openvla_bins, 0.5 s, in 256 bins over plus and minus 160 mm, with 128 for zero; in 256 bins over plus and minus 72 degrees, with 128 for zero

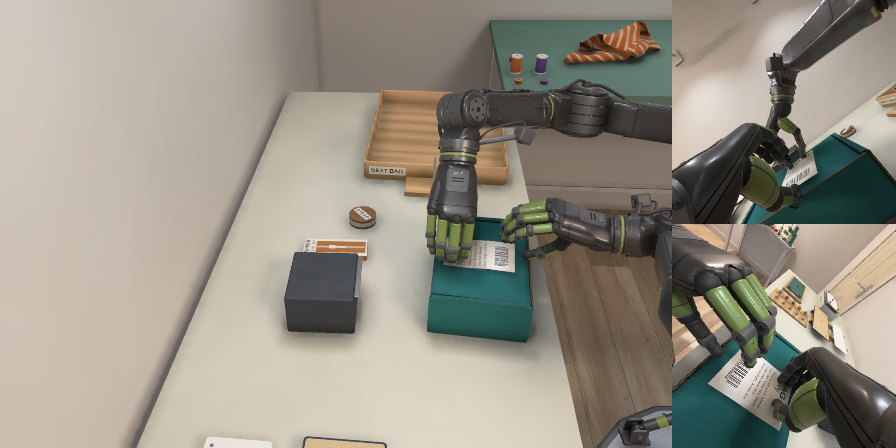R 204 38 1067, 2 81 58, -18 58 -80, 24, tips 16 29 122, 21 67 124, 5 69 124, -13 73 122, -27 75 110. L 297 28 1041, -70 45 56, 67 69 28, 45, tips 15 -17 125, 21 -77 125, 4 -76 126, -12 -77 122, -28 -80 109. Base. Camera 748, -4 -81 -58

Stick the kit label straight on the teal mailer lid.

139 127 124 128 130 129 111 128 117 130 128 135 129 128 132 129 128 129 128 127 129 128 129 118 85 125 134 116 119 128 128 128 128 128 128 128 128 128 128 128 128 128 128 128 128 128 128
